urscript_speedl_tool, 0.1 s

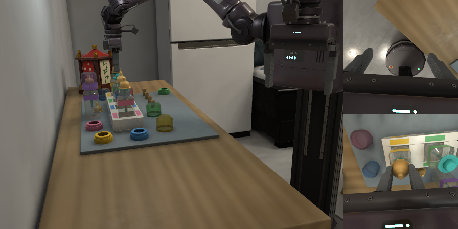R -234 216 1352, 0 100 0, 25 0 -97, 31. L 253 154 670, 0 100 0, -77 0 63, 110. Base. Camera 384, -1 30 95, 100 3 0

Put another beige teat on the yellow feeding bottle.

speedl(in_tool([-0.001, 0.002, 0.016, 0.00, 0.00, 0.00]), a=5) # right
rq_move(197) # right
speedl(in_tool([0.000, 0.000, 0.000, 0.00, 0.00, 0.00]), a=5) # left
rq_move(0) # left
set_base([0.000, 0.000, 0.00])
